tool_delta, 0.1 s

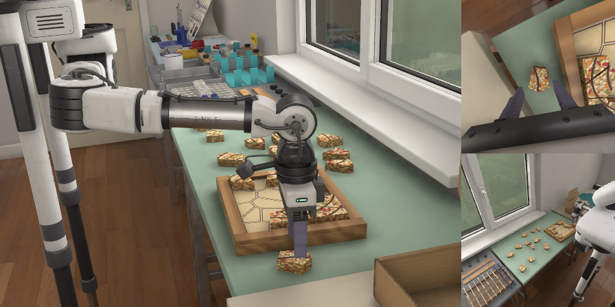R 82 485 805, -1 100 0, -4 0 100, 57. Base. Camera 542, -3 37 93, 100 7 0

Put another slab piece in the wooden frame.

R500500504501499500500
